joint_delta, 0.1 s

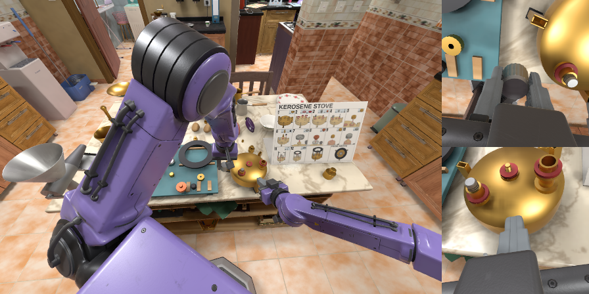R joints 88 26 60 111 -2 38 -101, 488 69 97, 53 63 -57, 77 -64 0, 0. L joints 144 -14 -4 114 36 -37 22, 455 227 136, 0 0 -100, 51 -86 0, 31. Torso joints 769. Base. Head 31 49. Camera 117 40 702, 56 34 -75, 51 -86 0

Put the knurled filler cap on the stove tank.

R491499500493492498502500 L504466524452507448866491 B500500500 E499500
